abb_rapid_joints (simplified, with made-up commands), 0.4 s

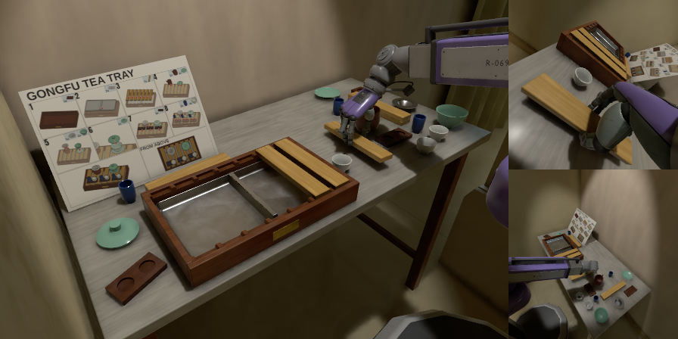R joints 20 73 58 37 -80 -106, 546 -64 44, 0 -1 -100, 23 97 -1, 39, tips 15 16 122, 24 71 123, 7 71 123, -8 29 69, -17 30 60. Torso joints 683. Base. Camera 55 735 575, 62 -53 -58, -66 -75 -3
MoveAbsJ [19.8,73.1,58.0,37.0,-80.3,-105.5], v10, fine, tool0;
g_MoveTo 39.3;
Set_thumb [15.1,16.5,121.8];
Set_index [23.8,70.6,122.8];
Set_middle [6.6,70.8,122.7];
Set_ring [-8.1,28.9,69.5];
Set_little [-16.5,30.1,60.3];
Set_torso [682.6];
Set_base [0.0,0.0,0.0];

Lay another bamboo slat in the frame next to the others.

MoveAbsJ [14.0,78.8,31.8,37.2,-81.9,-98.2], v300, fine, tool0;
g_MoveTo 24.5;
Set_thumb [16.1,32.4,118.7];
Set_index [22.7,61.5,121.2];
Set_middle [6.3,62.8,120.5];
Set_ring [-8.1,27.9,65.5];
Set_little [-16.4,30.2,57.9];
